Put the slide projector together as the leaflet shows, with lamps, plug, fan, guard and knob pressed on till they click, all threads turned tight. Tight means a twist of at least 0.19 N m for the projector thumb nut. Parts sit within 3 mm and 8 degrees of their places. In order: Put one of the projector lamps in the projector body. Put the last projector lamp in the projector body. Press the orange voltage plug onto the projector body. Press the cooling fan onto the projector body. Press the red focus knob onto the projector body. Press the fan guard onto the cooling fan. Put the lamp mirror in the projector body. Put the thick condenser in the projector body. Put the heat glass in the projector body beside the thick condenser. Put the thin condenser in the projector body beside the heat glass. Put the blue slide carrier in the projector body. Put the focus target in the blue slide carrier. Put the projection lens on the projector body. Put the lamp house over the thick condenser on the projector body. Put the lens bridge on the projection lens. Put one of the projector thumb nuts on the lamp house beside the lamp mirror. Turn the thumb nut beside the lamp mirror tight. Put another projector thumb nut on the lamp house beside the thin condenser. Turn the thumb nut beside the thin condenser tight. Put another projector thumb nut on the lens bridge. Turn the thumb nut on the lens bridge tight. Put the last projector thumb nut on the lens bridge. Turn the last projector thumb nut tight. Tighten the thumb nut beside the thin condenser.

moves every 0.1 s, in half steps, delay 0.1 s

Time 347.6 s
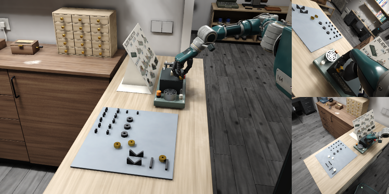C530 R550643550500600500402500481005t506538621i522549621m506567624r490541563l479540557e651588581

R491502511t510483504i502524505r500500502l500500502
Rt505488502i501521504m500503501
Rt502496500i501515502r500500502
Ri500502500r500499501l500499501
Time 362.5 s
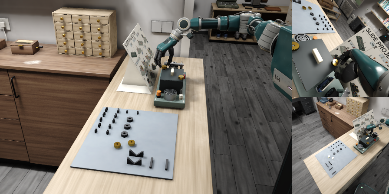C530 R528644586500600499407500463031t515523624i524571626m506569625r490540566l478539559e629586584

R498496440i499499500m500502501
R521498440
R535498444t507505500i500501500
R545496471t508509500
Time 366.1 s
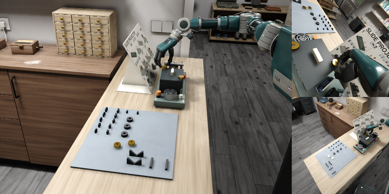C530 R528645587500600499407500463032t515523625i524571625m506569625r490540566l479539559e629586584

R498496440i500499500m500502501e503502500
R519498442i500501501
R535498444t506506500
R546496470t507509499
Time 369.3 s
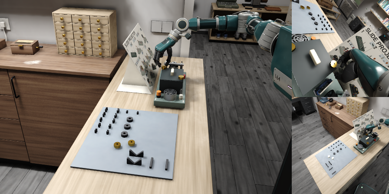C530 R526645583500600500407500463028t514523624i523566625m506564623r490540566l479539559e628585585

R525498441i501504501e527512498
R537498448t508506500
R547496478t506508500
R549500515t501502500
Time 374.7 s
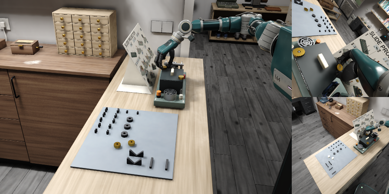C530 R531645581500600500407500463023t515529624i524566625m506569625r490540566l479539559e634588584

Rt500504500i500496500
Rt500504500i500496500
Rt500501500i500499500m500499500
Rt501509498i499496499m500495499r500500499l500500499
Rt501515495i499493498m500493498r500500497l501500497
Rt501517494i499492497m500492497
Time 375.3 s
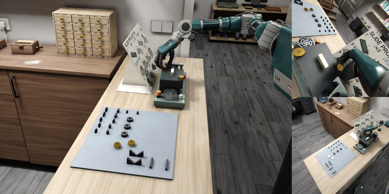C530 R531645581500600500407500463019t515532624i524564625m506568625r490540565l478539559e634588584

Rt501518493i499490497m500492497r500500497
R501498498m500491497r500500497l501501497
Rt501518494i498490497m500490497
Rr500500497
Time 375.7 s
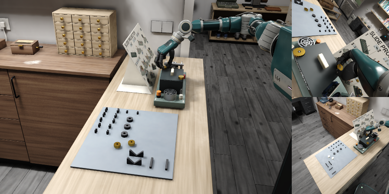C530 R532645581500600500407500463017t516533624i524562625m506567625r490540561l479540555e634588584

Rr500500497l500500498
hold
R502498501500508500500r500501498l500500498
R499498504500522500500
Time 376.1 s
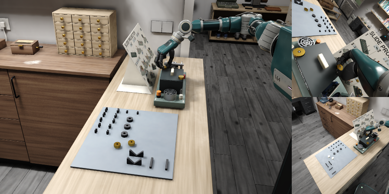C530 R531645581500600500407500463017t516533624i524562625m507567625r490540558l479540553e634588584

R500498507500538500500t501521492i498489496m499489496r500501499l500501499
R501500506500550500500t501524490i498487495m499488495r499501499l500501499e517502498
R502500504500556500500t501527489i497486495m499487495
R504500505499560502500r499501499l500501499
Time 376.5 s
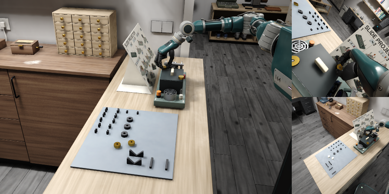C530 R531645581500600500400500497016t517533624i524562625m506566625r490541557l479541552e637588584

R505500504500564500500r500501499
R506502502500566500500e494500501
R508502503500566500500
R509502502500566497500
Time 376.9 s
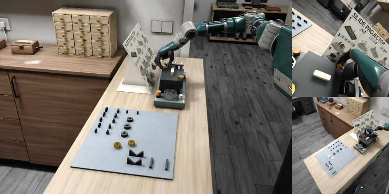C530 R531645580499600499407499536016t516534624i524562625m506567625r490542556l478542551e636587584

R509504502500566497500
R512504501500564497500
R513504503501546498500t503525490m499485494r500501500
R513504503501522498500
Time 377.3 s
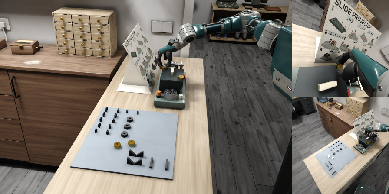C530 R530645580498600499431499573015t514535623i524562625m507569625r490542556l478542551e629585584

hold
R514504505501504496500
hold
R514504505500504497500t505523490
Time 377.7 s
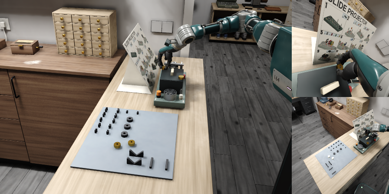C530 R530645580498600500434499575015t513535623i524562625m506569625r490543556l478542551e628585584

R512502504t502511496i499494498m500492497
R508500506t500499500i500501500m500500501
R504500508m500501500
R501498508t500499500i499502500m500502500
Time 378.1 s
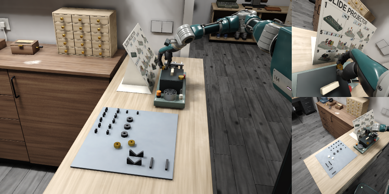C530 R531645580499600500435500576019t514533624i525564625m507569626r490543556l478542551e628585584

R501498506t499500500i499501500m500503500
R500498503t499500499i499502499m500504500
R500498500t499494500i500506500m500505500r500498504l500499501
Rt500493499i500506500m500503500r500499504l501498505
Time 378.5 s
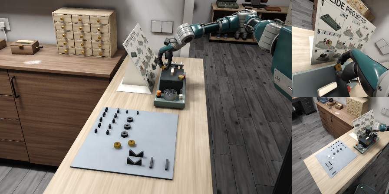C530 R531645582499600500436500577028t514527624i524567625m507573626r490542557l478541551e627585585

Rt501492500m500499500r500497504l500499504
Rt501497500i500501500m500497500r500499505l500499503
Rr500499505l501498503
R501498496l501498503
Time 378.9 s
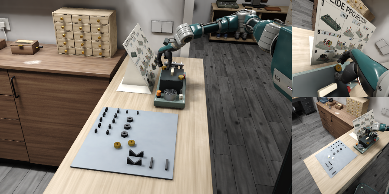C530 R530645582499600500436500577036t515521624i524572625m507572626r490540562l478540555e627584584

hold
Rr500500502
Rr500500501l500501501
hold
R504498498500494500500m500499500l500501502
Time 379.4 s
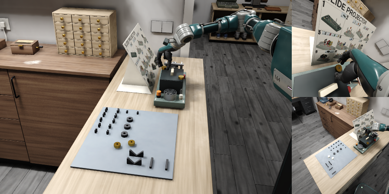C530 R530645581499600500436500577035t515522624i524571625m507572626r490540566l479539558e626584584

R504494498500470500500t501506499i499497500m500497499r500500499l500500501e527514498
R505490496502444501500t501500500i499500500m500499500r499500500
R504492498502426501500t501506499i499497500m500496499r500500499l500500499
R504496498502418501500t500499500i500501500m500501500r500500501l501500500
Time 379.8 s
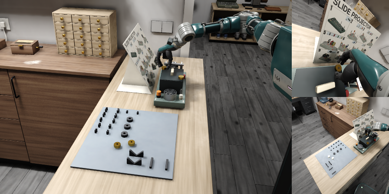C530 R530644581500600500417500556031t515524624i523570625m507570625r490540566l479539559e634587584

R501496498500420503500
R500496500500422503500l500500501
R500498500502426501500
R500498500502432501500t500499501
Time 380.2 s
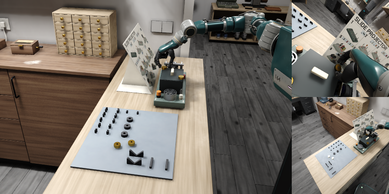C530 R531644581500600500400500494032t515524624i523571625m507571625r490540566l479539560e636586584

R501498498500444503500
R501498498500458503500
R501498498500478500500
R501498496500492500500
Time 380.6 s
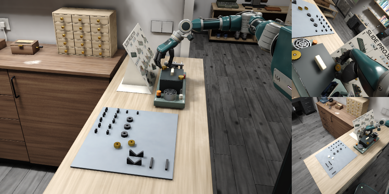C530 R530644582499600500407499464033t515523625i523571625m507571625r490540566l478539560e633586584

R502498497
hold
hold
hold
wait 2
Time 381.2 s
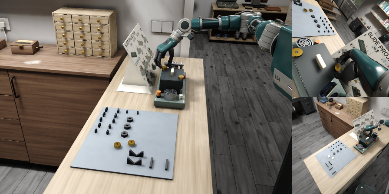C530 R531644582499600500407499463033t515523625i523571625m507571625r490540566l478539560e633586584

R504500498
R503500500501500498500
hold
hold
R502498497
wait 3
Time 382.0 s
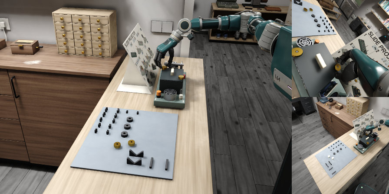C530 R531644582500600500407500463033t515523625i523571625m507571625r490540566l478539560e633586584

hold
R506498495
R509498492t500504500i500498500m500497500
Rt500506500i500495500m500495500
Rt500506500
Rt500506500i500495500m500495500
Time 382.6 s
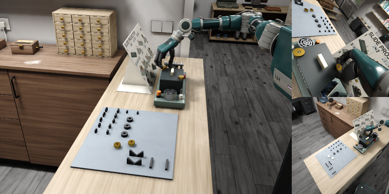C530 R531644581500600500407500463024t515528625i523567625m507568625r490540566l478539560e633586584

Rt500505500i500495500m500501500
Rt500505500i500495500m500501500
Rt500501500i500499500m500499500
Rt500507498i499497499m500494499r500500499l500500499
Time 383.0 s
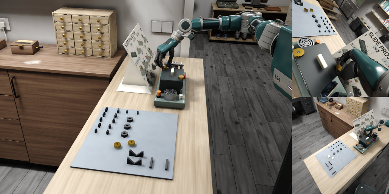C530 R531644581500600500407500462019t515532625i524564626m507567626r490540566l478539560e633586584

Rt500507497r500500497l501500498
Rt500508497i499495498m500494498l501500497
Rt500507498i500495499r500500497
Ri500497499r500501498l500501498
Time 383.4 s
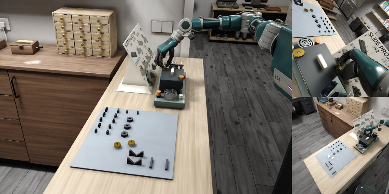C530 R531643581500600500407500463010t516538623i523561625m507565625r490540563l479539557e633586584

hold
R501504498
R497508500t500504499i500498500m499495499
R495514504t500505498m499494498r500500499
R495520504t500507498i500497499l500500499
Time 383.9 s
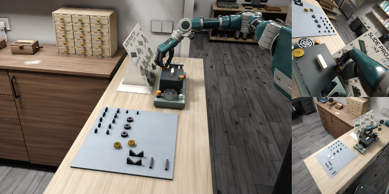C530 R531643581499600500407499463009t517537623i524560625m506564625r490541562l479540556e632586584

R496524502500502500500t500508497i499497499m500494498
R496524502500514500500t500510497i499497499r500501499
R496524502500528497500t500511497i499496499m500494498r500501499l500500499
R499524502500542497500t500512496m499493497r500501498
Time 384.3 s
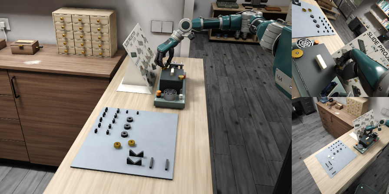C530 R531643581499600499404499472009t516537623i524559624m507563625r490541561l478540555e633585584

R499526502500554497500t501514496i499496499e517502498
R499526502500560500500
R499526502500562500500t504516495i499496499m500492497l500501499
R499526502500562497500t505517494i499495498m500492497r499500499
